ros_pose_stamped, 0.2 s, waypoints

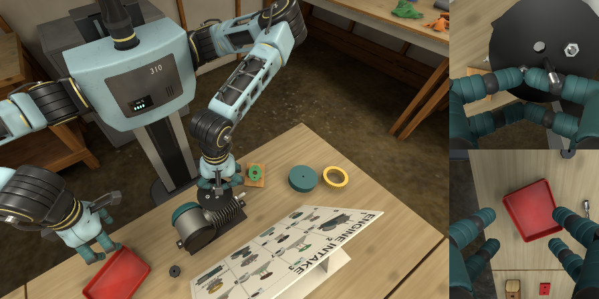R 411 -264 216, 0 1 -100, 100 0 0, 54, tips 18 -35 131, 19 35 131, -19 34 131, -19 -35 131. L 430 35 178, 1 0 -100, -48 -88 0, 0, tips 19 8 109, 19 -9 109, -19 -5 108, -19 5 108. Base. Camera 706 -87 723, -54 28 -79, 54 84 -7
right_pose: {position: {x: 0.4110, y: -0.2643, z: 0.2160}, orientation: {x: -0.706, y: -0.708, z: -0.003, w: 0.001}}
right_gripper: {position: 0.0536}
right_thumb: {thumb_x: 0.0184, thumb_y: -0.0349, thumb_z: 0.1310}
right_index: {index_x: 0.0186, index_y: 0.0349, index_z: 0.1311}
right_middle: {middle_x: -0.0186, middle_y: 0.0345, middle_z: 0.1312}
right_ring: {ring_x: -0.0186, ring_y: -0.0347, ring_z: 0.1311}
left_pose: {position: {x: 0.4297, y: 0.0347, z: 0.1785}, orientation: {x: 0.968, y: -0.250, z: 0.003, w: 0.000}}
left_gripper: {position: 0.0002}
left_thumb: {thumb_x: 0.0186, thumb_y: 0.0078, thumb_z: 0.1092}
left_index: {index_x: 0.0186, index_y: -0.0086, index_z: 0.1093}
left_middle: {middle_x: -0.0186, middle_y: -0.0052, middle_z: 0.1080}
left_ring: {ring_x: -0.0186, ring_y: 0.0052, ring_z: 0.1080}
base: {forward: 0.0000, left: 0.0000, turn_left: 0.000}

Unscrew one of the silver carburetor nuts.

right_pose: {position: {x: 0.4108, y: -0.2641, z: 0.2162}, orientation: {x: -0.706, y: -0.708, z: -0.003, w: 0.001}}
right_gripper: {position: 0.0539}
right_thumb: {thumb_x: 0.0183, thumb_y: -0.0351, thumb_z: 0.1310}
right_index: {index_x: 0.0186, index_y: 0.0353, index_z: 0.1312}
right_middle: {middle_x: -0.0186, middle_y: 0.0349, middle_z: 0.1312}
right_ring: {ring_x: -0.0186, ring_y: -0.0351, ring_z: 0.1312}
left_pose: {position: {x: 0.4288, y: 0.0357, z: 0.1770}, orientation: {x: 0.968, y: -0.252, z: -0.001, w: 0.000}}
left_gripper: {position: 0.0000}
left_thumb: {thumb_x: 0.0186, thumb_y: 0.0058, thumb_z: 0.1072}
left_index: {index_x: 0.0186, index_y: -0.0051, index_z: 0.1063}
left_middle: {middle_x: -0.0186, middle_y: -0.0026, middle_z: 0.1053}
left_ring: {ring_x: -0.0186, ring_y: 0.0026, ring_z: 0.1053}
